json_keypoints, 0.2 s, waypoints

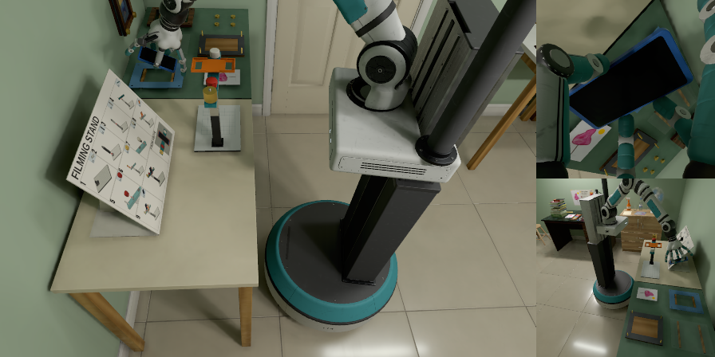R 726 -242 981, 45 -16 -88, 6 -98 21, 59, tips 0 -37 147, 90 -29 144, 22 31 146, -22 31 146, -89 -29 145. Base. Camera 281 753 1647, 3 -62 -78, -99 -11 5
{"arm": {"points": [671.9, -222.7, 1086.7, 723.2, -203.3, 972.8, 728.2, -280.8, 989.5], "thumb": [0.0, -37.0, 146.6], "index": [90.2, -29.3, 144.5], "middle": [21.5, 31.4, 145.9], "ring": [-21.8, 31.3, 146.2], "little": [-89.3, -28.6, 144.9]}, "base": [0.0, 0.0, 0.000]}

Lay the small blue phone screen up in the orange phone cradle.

{"arm": {"points": [657.2, -226.1, 1139.1, 709.7, -214.2, 1027.2, 714.2, -277.1, 1041.2], "thumb": [0.0, -19.7, 140.1], "index": [89.1, -28.6, 145.2], "middle": [16.6, 17.6, 141.1], "ring": [-16.5, 17.7, 141.3], "little": [-89.2, -28.6, 144.9]}, "base": [0.0, -0.1, 0.000]}
